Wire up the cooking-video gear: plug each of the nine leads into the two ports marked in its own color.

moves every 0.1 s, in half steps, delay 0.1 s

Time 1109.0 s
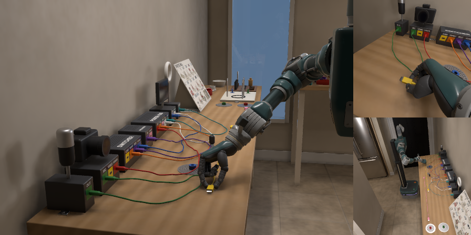C513 R524612506489586450402500522005t517532623i516560624m506543571r490540564l479539557e608539577

Rt499510497i501490497m500500497l501501498
Rt500511497m500500497r500500497l500500498
Ri502489497m500500497r500500497l500500498
hold
Rt500515495i502486495m500500497r500501497l500501498
R502494498t501524491i504477490m500501498r500501498
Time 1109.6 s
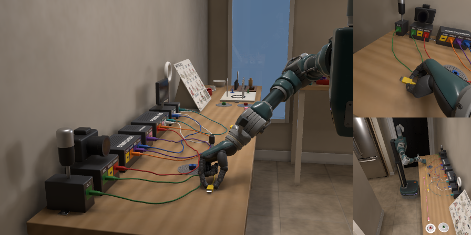C513 R523612506489586450402500522005t517532623i516560625m506543566r490540559l479540553e608539577

R502486498t502527489i505475488m500501498e513498502
R502474498t502525491i504477490m500501498r500501499l500501499e516498501
R502470498t501516495i503485495m500501498r500501499
R502476498t500511497i501489497l500501499
Rt502510497r500501499
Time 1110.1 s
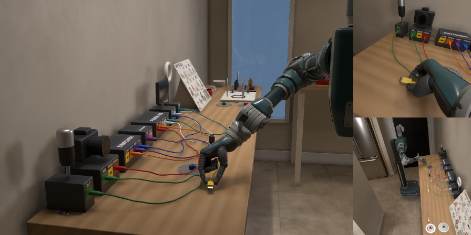C513 R524608506489586450402500522004t515534623i520560625m506545563r490542557l478541552e610538578

Rt503511497i500488496
Rr499501499
hold
R500498498
R495490497
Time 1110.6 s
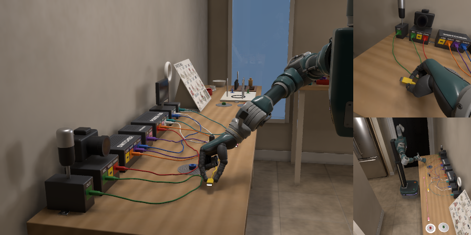C513 R524606506489586450402500522005t516533624i516561625m506545562r490543556l478542551e610538578

R487478498
R475462499500502500500
R467454498500506500500
R465454497500512502500
R467462496500518502500
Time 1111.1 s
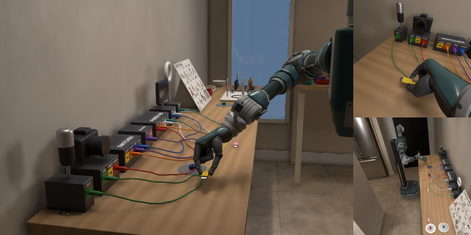C513 R519600506488586450403500523005t516533624i516561625m506545562r490543556l478542551e607535578

R473476497500524502500
R479490496500530500500
R481498496502532500500
R480498494502534502500
R480500494502534502500
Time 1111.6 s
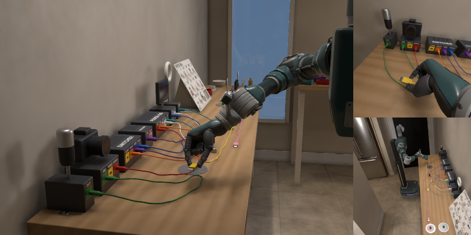C513 R512595506477586454410499544005t516533624i516561625m506545562r490543556l478542551e601539577

R482498493500534502500t503513496i502487495e461522487
R483498495500530502500t502511497i501488496e461516487
R484498493500528502500e443480491
R485502495502528500500t501512496e424452489
R481498496502530502500e423458483
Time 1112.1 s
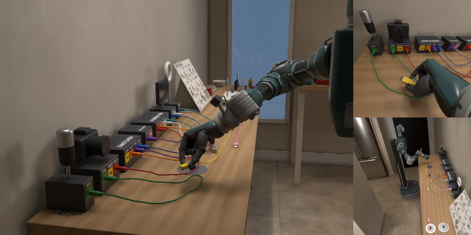C513 R507595506465586462425498567006t517532624i516560625m507545562r490543556l478542551e590543574

R481498496502532500500t501515495i502486495
R480496494502534500500t501511496i502489496
R478496494502534500500
R472492493502534500500
R468488494502534500500
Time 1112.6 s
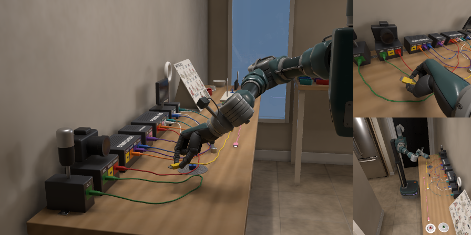C513 R501594506455586475447497584005t517533624i516561625m507545562r490543556l478542551e573540568

R466484493502534500500t501513496i502487495e441504461
R466484493502534502500t501511497i502489496e436488458
R464482493502534502500e436476458
R462484493502534500500e441472459
R458484494500534500500e442470452
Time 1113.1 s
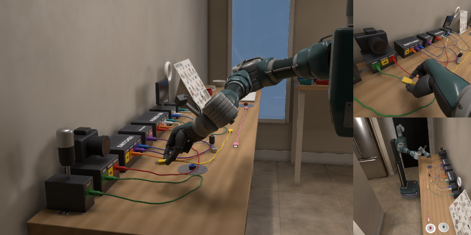C513 R492591505450586490473496596006t517532624i516560624m507545562r490543556l478542551e558539558

R453484497502534500500e444464452
R445486501502532500500e445456448
R435486503502532500500e446454442
R428488506500534500500e449454437
R426494509500532500500t502515495i502486495e455470436
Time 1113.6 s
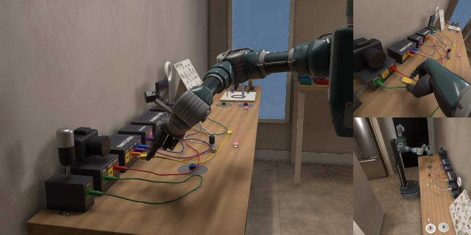C513 R479588506450586506502495600006t517532624i516560624m507545562r490543556l478542551e544530545

R433502509502528500500t502518494i503483494e464490440
R450520506502520500500t502521492i503480492
R466538503500514500500t501519493i502482493
R482552502500508502500t501514496i501486495
R492556500t501511497i501489496
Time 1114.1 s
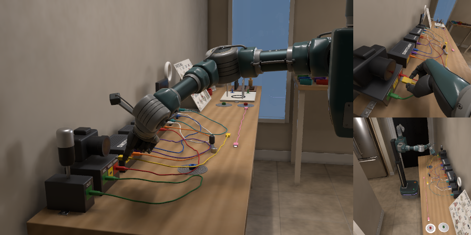C513 R464591508453587517524494597005t517533623i516560625m507545562r490543556l478542551e535528531

R500548498
R502536498500500500500
R502520498
hold
hold
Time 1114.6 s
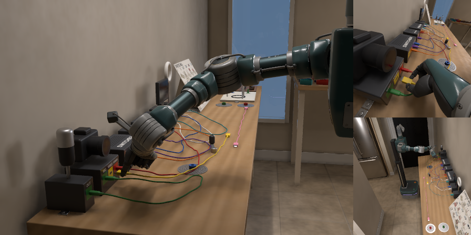C513 R462602509452586518525494597006t517533624i516561624m507545562r490543556l478542551e535535528

hold
R500498500498496500500t501514495i502487495
R496498501496494499500t501515495i502486495
R494498501496492499500t501516495i502485495
R494498501496492499500
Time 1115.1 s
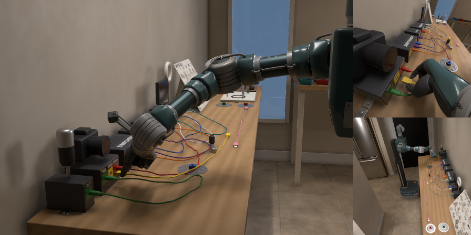C513 R462602509452587515523496597005t517533624i516561624m507545562r490543556l478542551e535534529

R496498499
R498498498498498500500
hold
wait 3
R500496500
R496496501
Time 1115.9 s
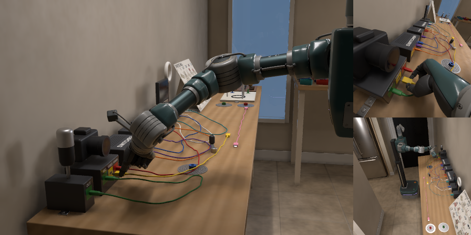C513 R461602509452587512520498598005t517533624i515561625m507545562r490543556l478542551e536534530

R492496500
R490498500
R490500500
R492500500
R489500496500502502500t503518494i504480493
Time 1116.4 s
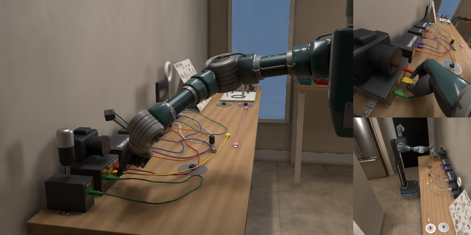C513 R459602510452587512520498598005t516534624i515561625m507545562r490543556l478542551e535534529

R488500492500506500500t504522492i504477491
R489500496500508500500t505525490i505474488
R489500504500508502500t506528488i506470485
R489500504t507531486i507467483
R489502498t508532484i507466482
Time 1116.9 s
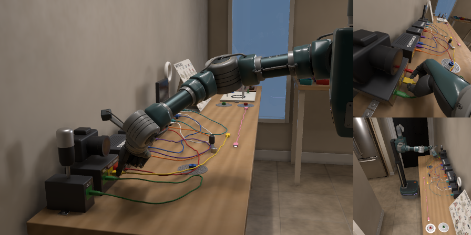C513 R458602510453587514525498597004t513534623i515561625m507545562r490543556l478542551e534534526

hold
R491502496500500500500
hold
R491500498
R491500498500500502500
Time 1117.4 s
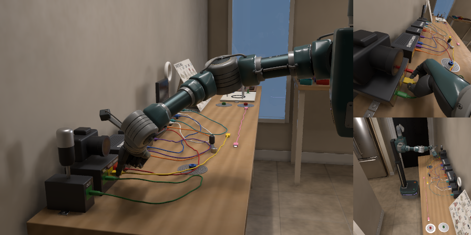C513 R458602510453587514526498597003t513535623i515561625m507545562r490543556l478542551e534535525

hold
R491502494500498502500t510531485i507467483
R491504496
R490504502
R489502506500500502500
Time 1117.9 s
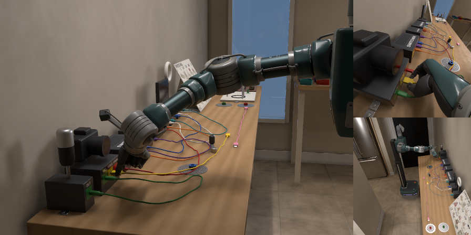C513 R458602509453587514526498597003t514535623i515561625m507545562r490543556l478542551e534535525

R486500503i508466482
R485500499
Rt506532484i507466482
hold
hold
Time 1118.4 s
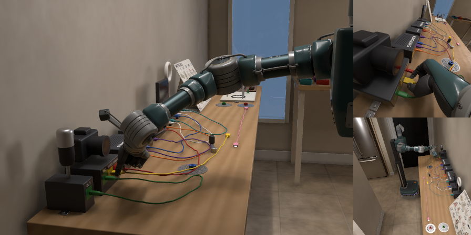C513 R457602510453587515526498597003t513536623i515562625m507545562r490543556l478542551e534535525

hold
hold
R489504496500504502500t509532484i507464481
R489504494500508500500i508464480
R487504494500508500500t510533483
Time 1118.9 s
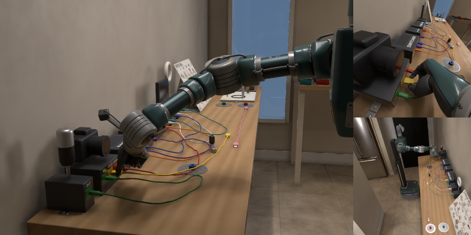C513 R457602510453587515527498596002t510537622i515562625m507545562r490543556l478542551e534535524

R487502494500506502500i508463480
R487502494t510532483
hold
hold
hold
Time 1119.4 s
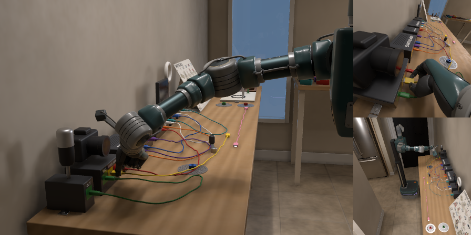C513 R456602510454587518533497594001t509538621i515563625m507545562r490543556l478542551e533536521

R485502495498504502500
R482502493498508502500t510530485
R480502492496510503500
R480502492496510503500e497516476
hold
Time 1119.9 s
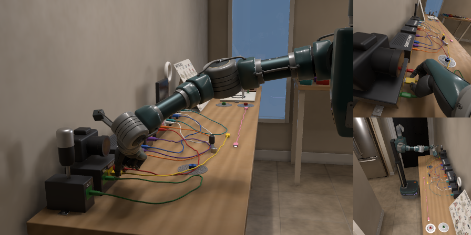C513 R456602510455587520538498593000t506540620i515565625m507545562r490543556l478542551e532537518

hold
hold
R484504493500504502500
R482504489500510502500
R479502488498512502500e494518460
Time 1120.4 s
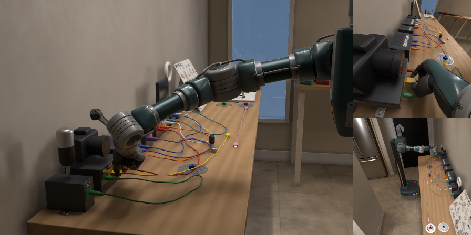C513 R455602509456587522544499590000t505542620i515566626m507545562r490543556l478542551e532538516

R481502487498510502500e495520462
R486504491498506500500
hold
hold
R493502493t510519492i506466487
R495502497t504507498i502488497
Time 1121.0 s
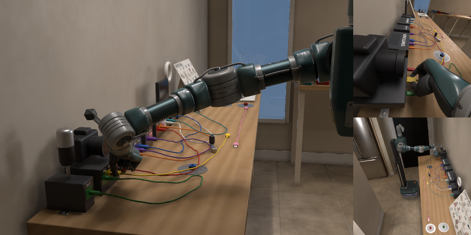C513 R453602509459588525550499586000t505544619i515568626m507545562r490543556l478542551e531541510

R500500500t500499500i500501500
R503498504500498502500t500499500
R507498505t501498500i500501500
R511496504t501498500i500501500
R510494500t501498500i500502500
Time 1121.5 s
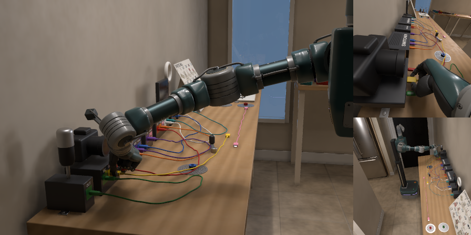C513 R453602509457587524549500587002t504541620i515570626m506545562r490543556l478542551e531541512

R510492498i500501500
R516486497500502500500i500498500
R526478499500506500500i500497500
R549472498500516500500t501502499e504480528
R571474500500526500500t503495502i500498500m500499503r500499502l500499502e502470532
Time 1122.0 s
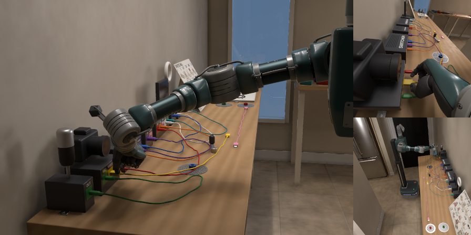C513 R457599509458587525551500586004t505539620i515570626m506545562r490543556l478542551e532540517

R586480503500536500500t506491503m500498507r500499504l501498503e505464534
R589488505500540500500t507490504i500498499m500499508r501497505l501498505e504462528
R572492504500536500500t506493503m500500507r500499506l500499503e502468518
R551496502500526500500t504496502m500500505r500500504l500500502e500476510
R527498501t502498501r500500504l500500502e498488502
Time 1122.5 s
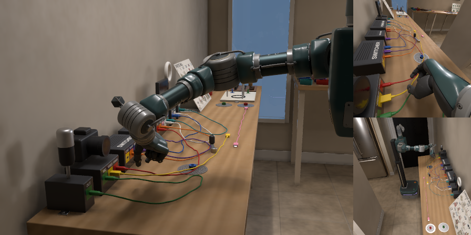C513 R476595511465587536572500569011t512530623i515567625m507543570r490540561l478540555e533531525

Rm500500502r500500502
Rt501499500m500500502r500500502
Rl501500502
Rr500500501
B500497505
